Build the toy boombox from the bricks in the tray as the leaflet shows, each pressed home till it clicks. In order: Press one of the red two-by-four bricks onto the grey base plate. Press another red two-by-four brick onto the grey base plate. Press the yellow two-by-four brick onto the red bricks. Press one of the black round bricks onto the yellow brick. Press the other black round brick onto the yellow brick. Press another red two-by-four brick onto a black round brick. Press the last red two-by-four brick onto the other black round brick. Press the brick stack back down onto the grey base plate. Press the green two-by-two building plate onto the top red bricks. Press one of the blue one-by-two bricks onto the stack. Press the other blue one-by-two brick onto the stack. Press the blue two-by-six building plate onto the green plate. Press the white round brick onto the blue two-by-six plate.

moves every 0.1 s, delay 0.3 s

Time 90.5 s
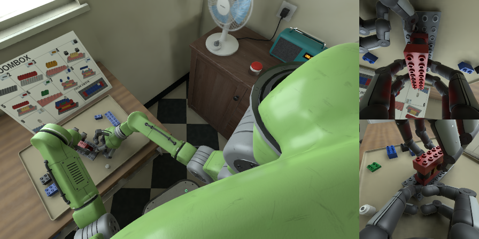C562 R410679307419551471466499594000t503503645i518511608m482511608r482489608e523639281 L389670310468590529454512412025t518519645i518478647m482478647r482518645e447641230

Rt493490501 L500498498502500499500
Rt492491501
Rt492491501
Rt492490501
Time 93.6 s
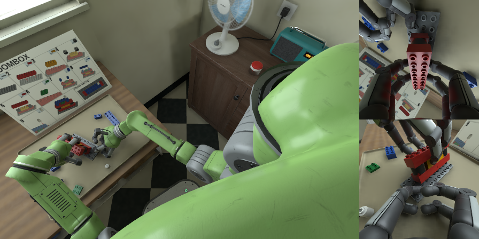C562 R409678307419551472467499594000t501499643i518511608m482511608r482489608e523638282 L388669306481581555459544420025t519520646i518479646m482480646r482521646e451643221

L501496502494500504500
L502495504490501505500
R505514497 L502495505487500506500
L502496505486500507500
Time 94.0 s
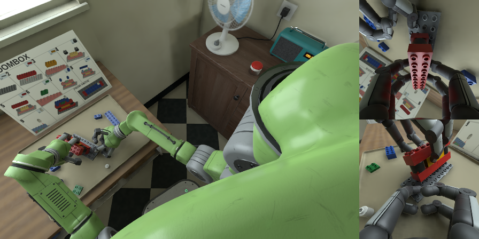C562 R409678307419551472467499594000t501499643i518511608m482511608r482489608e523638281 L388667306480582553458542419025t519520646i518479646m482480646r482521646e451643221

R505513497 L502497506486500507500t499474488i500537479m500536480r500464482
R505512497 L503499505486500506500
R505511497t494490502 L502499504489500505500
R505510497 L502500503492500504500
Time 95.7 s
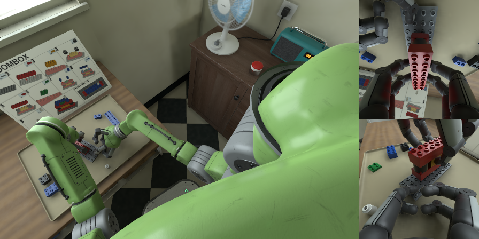C562 R411677306420553471466500594005t500490647i518511608m482511608r482489608e524637280 L389666308466591522454504411025t518520646i518480646m482480645r482521646e446640233

R510496501t500511499 L506501499498499501500
R510498501t501508499 L506501500498499501500
R509500500 L506502500498499501500
R506500500t501501500 L506502500498498502500
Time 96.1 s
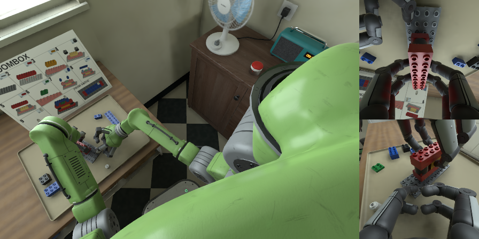C562 R413675306420553471466500594001t499494647i518511608m482511608r482489608e526637280 L391666308465591521455503411025t518520646i518480646m482480645r482521646e446640233

R504501500t500501500 L506501500
L505501499499499501500
L503501499
R501499499 L502500500499500500500
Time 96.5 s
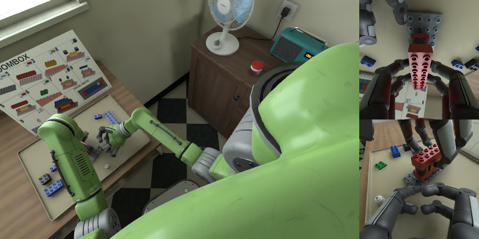C562 R416675307420553471466500594000t500499647i518511608m482511608r482489608e528637278 L393667309462591517457499410025t518520646i518480646m482480645r482521646e447640234

hold
hold
hold
hold
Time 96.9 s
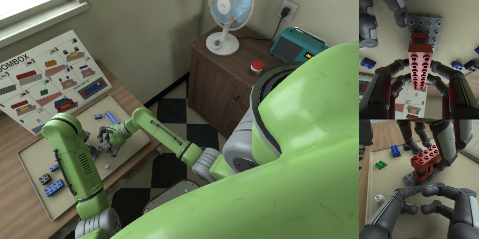C562 R417675307420553471466500594000t500500647i518511608m482511608r482489608e528637278 L394667309462591516458498409025t518520646i518480646m482480645r482521646e447640234

L501499497
L502499495501501500500
L503499494501502500500
L503499495
L502499496500501500500
L502500497500501500500
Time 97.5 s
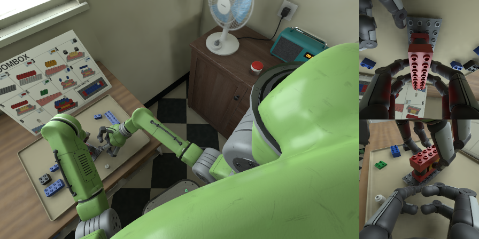C562 R417675307420553471466501594000t500500647i518511608m482511608r482489608e528637278 L394667308462591516457498410025t518520646i518480646m482480645r482521646e448640233

hold
L501501499
hold
L501501499
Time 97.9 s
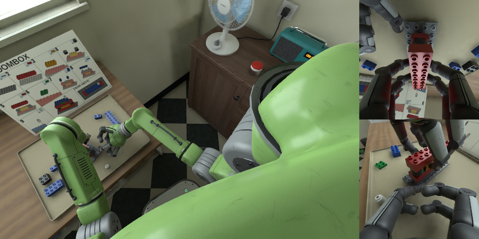C562 R417675307420553471466500594000t500500647i518511608m482511608r482489608e528637278 L395667306462591517455499411025t518520646i518480646m482480645r482521646e448640231

L501501499
L501501499
hold
hold
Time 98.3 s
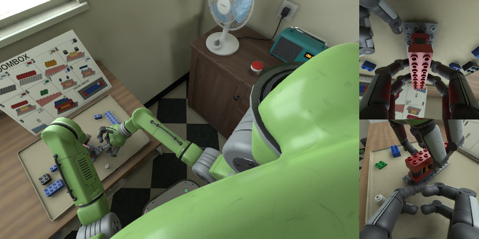C562 R417675307420553471466500594000t500500647i518511608m482511608r482489608e528637278 L395668306462591517455499411025t518520646i518480646m482480645r482521646e449641231

hold
L500501500
L500502500
L500504499
L501507499
L501510499
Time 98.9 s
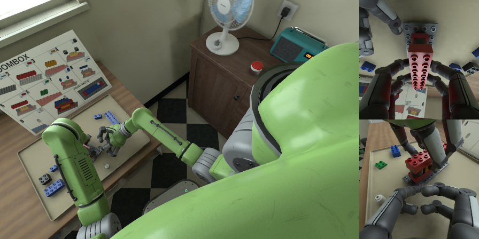C562 R417675307420553471466500594000t500500647i518511608m482511608r482489608e528637278 L395668306462591517455499411025t518520646i518480646m482480645r482521646e449641230

L500514499t501474488i499536480m499535481r499464482
L500517499t501473487i500535482m500535482r500463480
L500521499
L501524499
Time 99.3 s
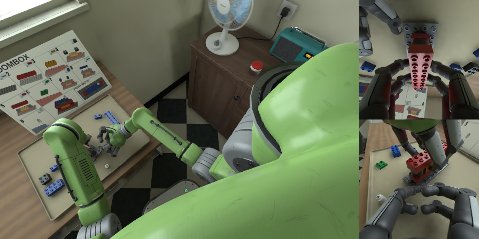C562 R416675307420553471466500594000t500500647i518511608m482511608r482489608e527637279 L394669307462591518455499411024t518521646i518480645m482480645r482521646e448641231

L500526499
L500526498
L500528498
hold
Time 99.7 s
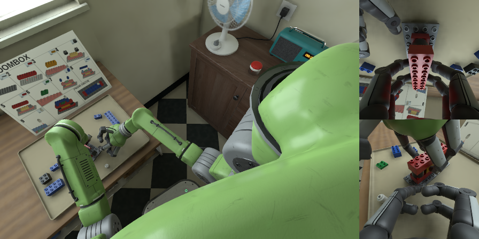C562 R416674307420553471466500594000t500500647i518511608m482511608r482489608e527638280 L394670308461590519455499411024t518521646i518480645m482480645r482521646e448641231

L500528498
hold
hold
hold
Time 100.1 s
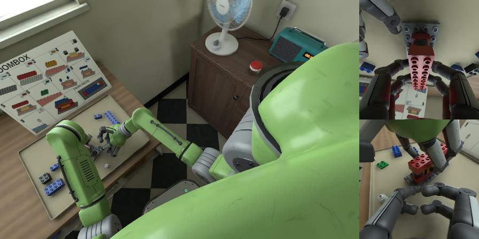C562 R416674308420553471466500594000t500500647i518511608m482511608r482489608e526638280 L393671308460590520455499411024t518521645i518481644m482480645r482521645e447641231

R499501503 L500518498t500486495i500518494m500519494r500480493
R501499505 L500508498t500499500i500501500m500501500r500499500
R504496507 L500503498t500501500i500500501m500499500r500501500
R508493508 L501500498t500501500i500499500m500499500
R516489512501501499500 L501497499t500502500m500499500r500501500
R522486515501503499500 L501496499t500502500i500499500m500499500r500501500
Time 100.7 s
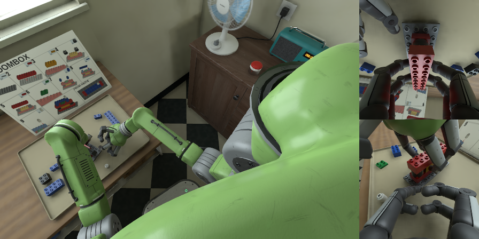C562 R417674308420553471466500594000t500500647i518511608m482511608r482489608e527637279 L394670307461590518455499411026t518522646i518480644m482480645r482522645e448641231

R527485519501504498500 L501491498t500505500i500495501m500494501r500505501
R531485522501505497500 L501486499i500493501m500493501r500506501
R532486524501507496500 L500483500i500494501r500504501
R532487525501507496500 L500480500t500502501
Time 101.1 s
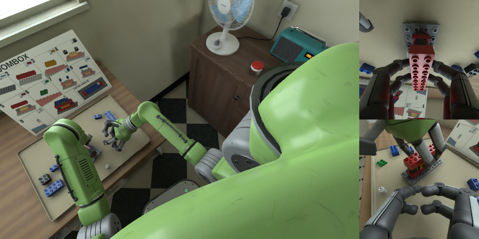C562 R423671312420554473467500595000t500500647i518511608m482511608r482489608e531637277 L395670306463591517455498411030t518525646i518478645m482478645r482524645e449641230

R532488525501507495500 L500480499r500501500
R533489524501508495500 L500481498
R533490524501508495500 L501486494
R533490525501508495500 L501492485500499500500
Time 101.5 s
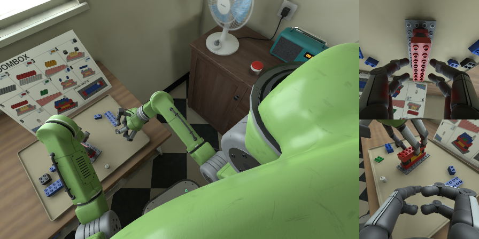C562 R436665322421558480476500597000t500500647i518511608m482511608r482489608e534635275 L395664306462591518455499411041t518529646i518472646m482471646r482529647e448639232

R533491525500508495500 L501498468500497500500
R533492525500508495500 L501502453499495499500
R533493525500507496500 L502507446499495499500
R533494526500507496500 L502510445499495499500
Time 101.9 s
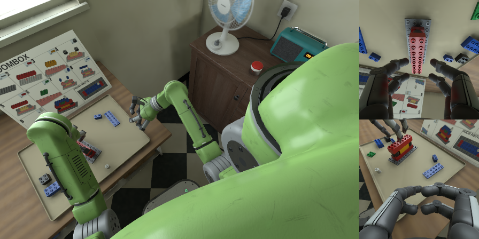C562 R452659335423564492489500599000t500500647i518511608m482511608r482489608e536633274 L395657303462591518455499410043t518530647i518471646m482471646r482530646e448638232

R532496526500506496500 L502514446499494499500
R529497525501504497500 L502518451499494499500
R524498521500503498500 L502522464499496500500
R520498517500502498500 L501523478499497500500
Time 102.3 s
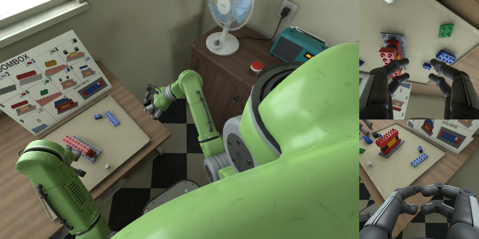C562 R466656347427568500500501600000t500500647i518511608m482511608r482489608e536632276 L396659281463592515462499408043t518530647i518471646m482471646r482530646e455640216

R514499512 L500518489
R508500508 L501511496
R504500503
L500501499
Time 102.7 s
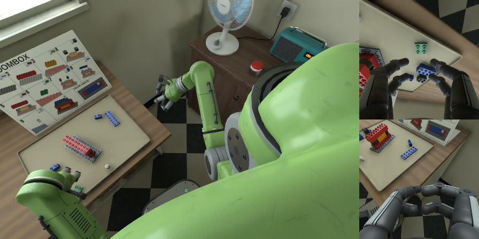C562 R476655356429570503504501600000t500500647i518511608m482511608r482489608e535630281 L396667266463592512467499406043t518530647i518471646m482471646r482530646e466640204

hold
hold
hold
hold
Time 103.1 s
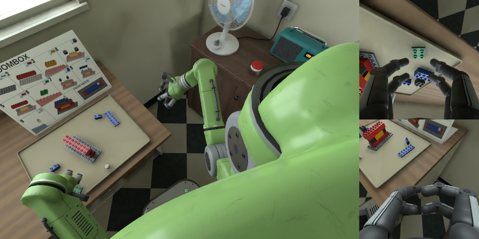C562 R479655359429571503505500600000t500500647i518511608m482511608r482489608e535630283 L396671264463592511468498405043t518530647i518471646m482471646r482530646e467640203

Rt500499500i500500501
Rt503489504i500503511m500504511r500496511
Rt507467508i500520531m500520531r500480531
Rt512446504i500546537m500546537r500454537
Rt512447498i500555525m500555525r500445525
Rt510460493i500538508m500539508r500461508
Rt507478494i500521499m500521499r500479499
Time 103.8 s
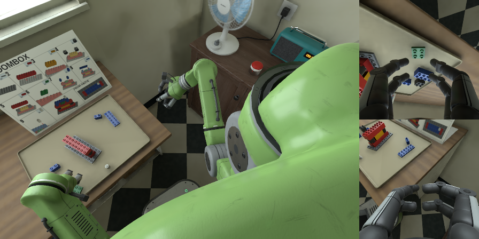C562 R479655359429571503505500600014t503486652i518516623m482516623r482484623e535630283 L396671264463592511468498405043t518530647i518471646m482471646r482530646e467640203

Rt504490496
Ri500504499m500504499r500496499
Lt500497500i500502501m500502501r500497500
L501500499500499500500t500494500i500504501m500504501r500495500
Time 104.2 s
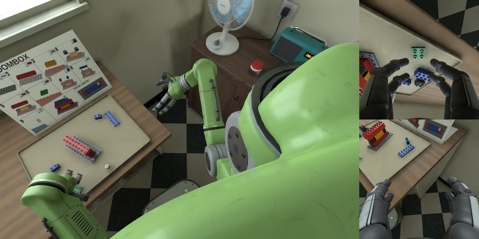C562 R479655359429571503505500600124t517429648i518570648m482570648r482430648e535630283 L396671264463592511468498405043t518530647i518471646m482471646r482530646e467640203

L501501500501498500500
L501505500t500494500i500506500m500505500r500495500
L501509500501499500500t500494500i500506500m500506500r500495500
L500509499t500494500i500506500m500506500r500495500
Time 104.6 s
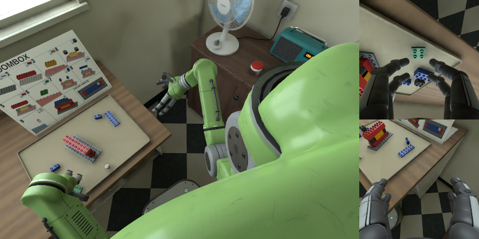C562 R479655359429571503505500600126t518426646i518574647m482574647r482426647e535630283 L396671264463592511469498405039t518527647i518472647m482472647r482528646e467640203

L500508499t500494500i500506500m500506500r500495500
L500505499t500494500i500506500m500506500r500495500
L500503499t500494500i500506500m500506500r500495500
Lt500494500i500506500m500506500r500495500
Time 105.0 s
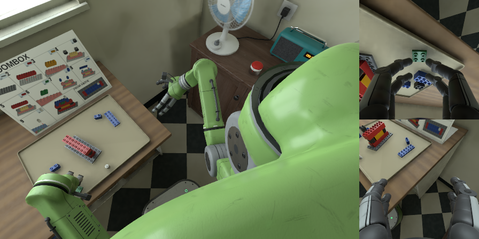C562 R479655359429571503505500600126t518426646i518574647m482574647r482426647e535630283 L397674265462592511471500404024t518520647i518479647m482479647r482522646e468640202

Lt500500499i500501499m500506499r500495500
Lt500500499m500506500r500495500
Lm500505500r500495500
Lm500505500r500495500
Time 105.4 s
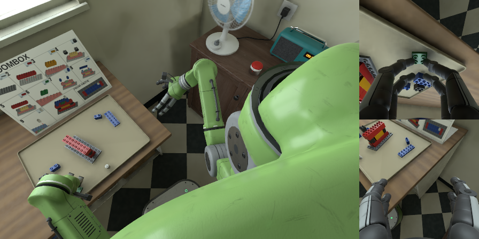C562 R479655359429571503505500600126t518426646i518574647m482574647r482426647e535630283 L396675265462592511470500404015t518514648i518483648m482485647r482516646e468640202

Li500501500m500506500r500495500
Lr500495500
Lm500501500r500499500
Lt500494498i500509497m500508496r500492496
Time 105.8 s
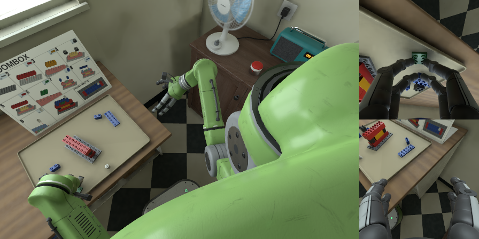C562 R479655359429571503505500600126t518426646i518574647m482574647r482426647e535630283 L396675265462592511471500404016t518515647i518483647m482491647r482511647e468640202

Lm500508495
L500500500t500493498i500510497m500509496r500491496
L500495500t500492497i500512496m500510495r500491496
L500489503t500491497i500513495m500511495r500489495
L498480514500502500500t500491496i500515494m500512494r500488494
L497473527500503500500t500490496i500516494m500513494r500487494
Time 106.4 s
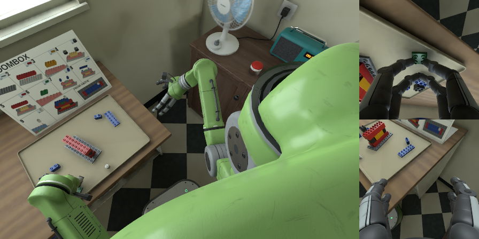C562 R479655359429571503505500600126t518426646i518574647m482574647r482426647e535630283 L396675265462592511471500404015t518514647i518483647m482495646r482507646e468640202

L496473539499504500500t500489495i500517493m500515492r500486493
L494475547499505500500t500488495i500519493m500516492r500485493
L494478550500506500500t500487494i500520492m500517491r500483492
L494481550500506500500
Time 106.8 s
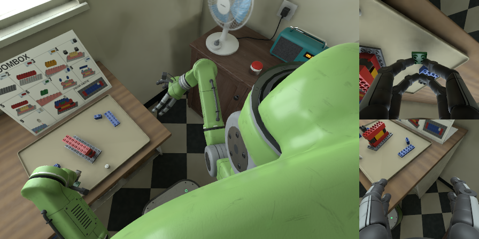C562 R479655359429571503505500600126t518426646i518574647m482574647r482426647e535630283 L396669269463592512469500405015t518514647i518483647m482495646r482507646e462641208

L495485546500505500500t500486494i500522490m500519490r500482491
L496488540501504500500t500484493i500524489m500520488r500480489
L497495531501504500500i500525488m500522487r500479488
L498500521t500483492i500526488m500523487r500478488
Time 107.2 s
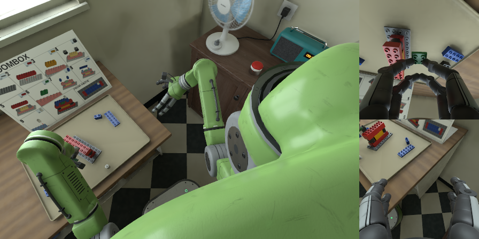C562 R479655359429571503505500600126t518426646i518574647m482574647r482426647e536630283 L393658293463592514461498408015t518514646i518483647m482496646r482506646e449639226

L499504510t500482491i500528486m500524486r500477487
L500504503t500481491i500529486m500525485r500476486
Lt500485493i500524489m500520489r500480490
L500501498t500487494i500520491m500516491r500484492
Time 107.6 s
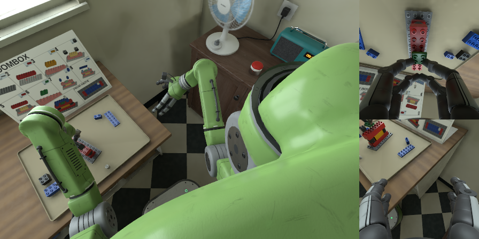C562 R479655358429571503505500600126t518426646i518574647m482574647r482426647e536630282 L391656307464592515456498410015t518513647i518483647m482496646r482506646e444637238

hold
L500500499500501500500
hold
hold
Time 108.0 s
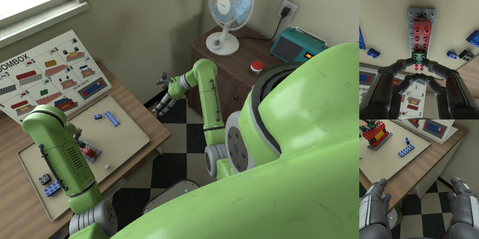C562 R479655358429571503505500600126t518426646i518574647m482574647r482426647e536630282 L391657308464592516456498410015t518514646i518483647m482496646r482506646e444637238

hold
L500499498501501500500
L499499497502502500500
L499500498502501500500
L500501499
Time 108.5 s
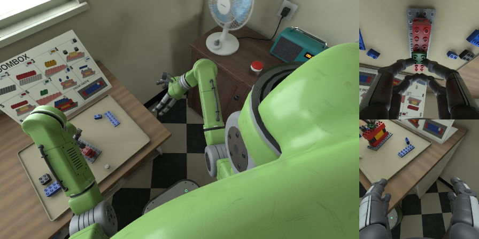C562 R479655358429571503505500600126t518426646i518574647m482574647r482426647e536630282 L391657308464592516455498411015t518513646i518483647m482496646r482506646e444637238

L500502499
L500502499
L500501499
L500501499
